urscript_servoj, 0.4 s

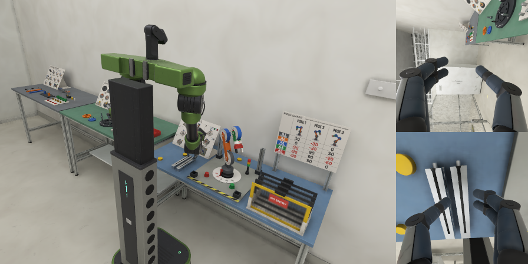R joints -28 20 65 38 -69 108, 524 83 845, 0 0 -100, 1 -100 0, 39, tips 0 -29 146, 12 28 147, -12 28 147. L joints 77 -17 140 0 -77 0, 180 661 1175, 22 97 -7, -2 -7 -100, 49, tips 0 34 146, 12 -33 146, -12 -32 146. Torso joints 734. Base. Camera -854 -927 1842, 75 52 -41, 59 -80 6
servoj([-0.4809, 0.3487, 1.1332, 0.6621, -1.2045, 1.8894]) # right
rq_move(175) # right
set_thumb([0.000, -0.029, 0.146]) # right
set_index([0.012, 0.028, 0.147]) # right
set_middle([-0.012, 0.028, 0.147]) # right
servoj([1.3511, -0.2999, 2.4504, 0.0017, -1.3502, -0.0028]) # left
rq_move(155) # left
set_thumb([0.000, 0.034, 0.146]) # left
set_index([0.012, -0.033, 0.146]) # left
set_middle([-0.012, -0.032, 0.146]) # left
set_torso([0.734])
set_base([0.000, 0.000, 0.0000])

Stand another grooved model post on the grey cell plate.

servoj([-0.4733, 0.3747, 0.9989, 0.6973, -1.1267, 1.8009]) # right
rq_move(176) # right
set_thumb([0.000, 0.034, 0.145]) # left
set_middle([-0.012, -0.033, 0.146]) # left
set_base([0.000, 0.000, -0.0001])
